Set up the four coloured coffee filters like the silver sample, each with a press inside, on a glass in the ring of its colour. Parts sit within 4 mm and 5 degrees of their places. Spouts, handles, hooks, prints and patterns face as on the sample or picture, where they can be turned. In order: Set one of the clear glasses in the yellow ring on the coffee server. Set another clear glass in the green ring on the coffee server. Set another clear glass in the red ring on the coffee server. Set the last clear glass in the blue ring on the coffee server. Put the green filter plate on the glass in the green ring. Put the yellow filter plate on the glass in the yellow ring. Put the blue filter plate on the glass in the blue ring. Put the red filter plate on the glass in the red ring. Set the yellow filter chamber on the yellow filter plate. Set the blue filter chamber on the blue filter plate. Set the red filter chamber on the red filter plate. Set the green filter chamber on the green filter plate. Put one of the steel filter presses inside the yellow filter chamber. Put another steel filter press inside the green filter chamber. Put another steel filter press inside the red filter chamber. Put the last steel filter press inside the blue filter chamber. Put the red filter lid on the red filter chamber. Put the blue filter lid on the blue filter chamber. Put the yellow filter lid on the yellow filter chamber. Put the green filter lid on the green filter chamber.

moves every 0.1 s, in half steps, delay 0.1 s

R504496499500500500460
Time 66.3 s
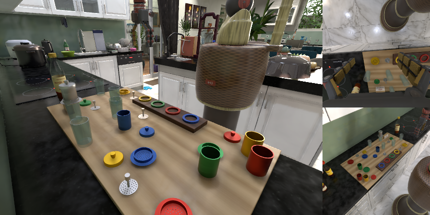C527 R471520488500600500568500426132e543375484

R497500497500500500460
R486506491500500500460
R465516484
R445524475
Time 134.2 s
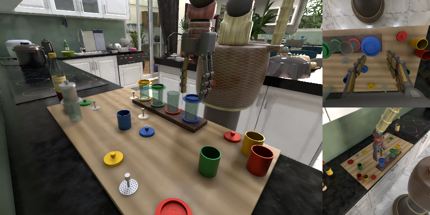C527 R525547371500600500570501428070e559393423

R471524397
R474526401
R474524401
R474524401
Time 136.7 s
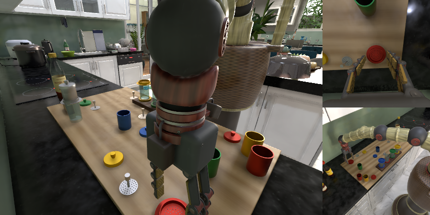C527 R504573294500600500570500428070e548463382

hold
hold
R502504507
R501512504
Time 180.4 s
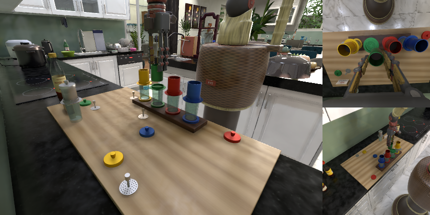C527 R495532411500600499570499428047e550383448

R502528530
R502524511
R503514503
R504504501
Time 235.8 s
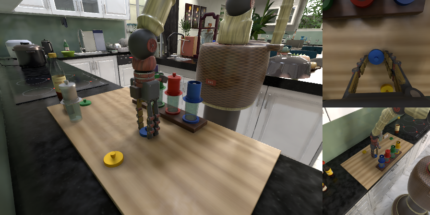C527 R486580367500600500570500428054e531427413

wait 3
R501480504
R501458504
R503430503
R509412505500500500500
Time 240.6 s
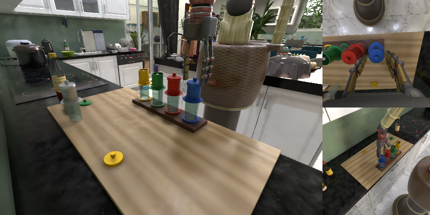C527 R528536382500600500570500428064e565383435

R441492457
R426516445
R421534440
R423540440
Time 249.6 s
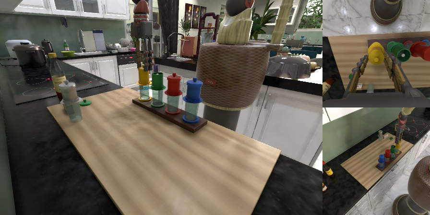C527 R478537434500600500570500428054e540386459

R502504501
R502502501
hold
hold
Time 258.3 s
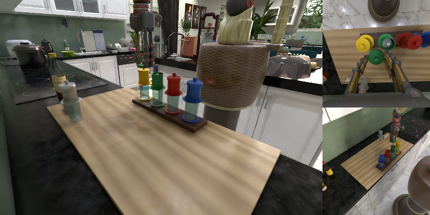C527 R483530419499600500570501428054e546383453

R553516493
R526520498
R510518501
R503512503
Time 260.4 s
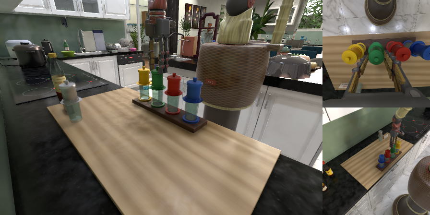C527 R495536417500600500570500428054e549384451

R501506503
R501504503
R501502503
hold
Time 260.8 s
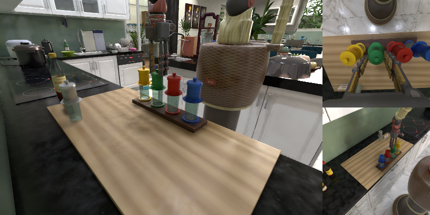C527 R495539417500600500570500428054e548385450

R501502503
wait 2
R503500503500500500510
R503498503
hold
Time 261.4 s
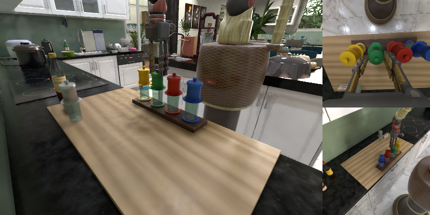C527 R495539417500600500570500428054e548385450

hold
hold
hold
hold
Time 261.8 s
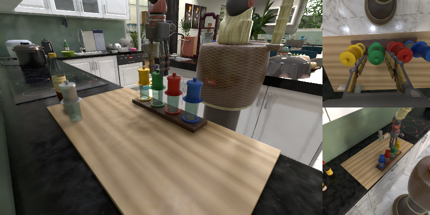C527 R495539417500600500570500428064e548385450

hold
R501492503
R501484503
R501468503
R501454503500500500536
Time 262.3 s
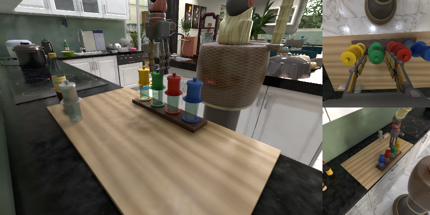C527 R495537417500600500570500428064e549384451

R506442506
R514436513
R526438523
R533444532
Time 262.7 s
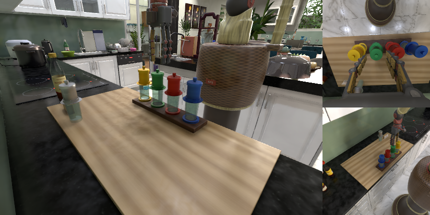C527 R497524419500600500570500428068e556378455

R540458539
R539472541
R532484532
R520492522
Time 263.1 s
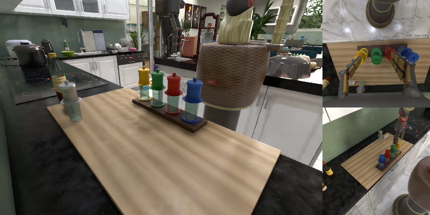C527 R505517427500600499570500428100e567372463

R511496512
hold
hold
R503498503
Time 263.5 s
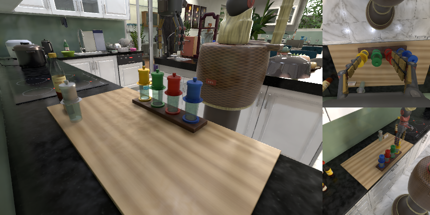C527 R507516428500600500570500428100e569371465

hold
hold
hold
hold
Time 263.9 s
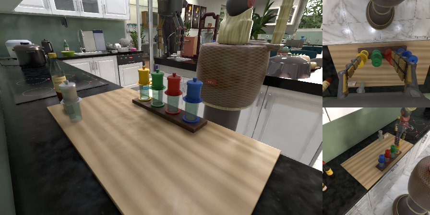C527 R507516428500600500570500428100e569371465

hold
hold
hold
hold
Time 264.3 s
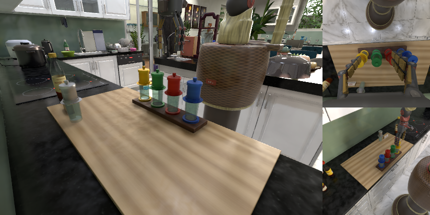C527 R507516428500600500570500428100e569371465

hold
hold
hold
hold
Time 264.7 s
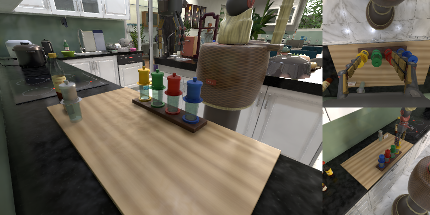C527 R507516428500600500570500428100e569371465

done
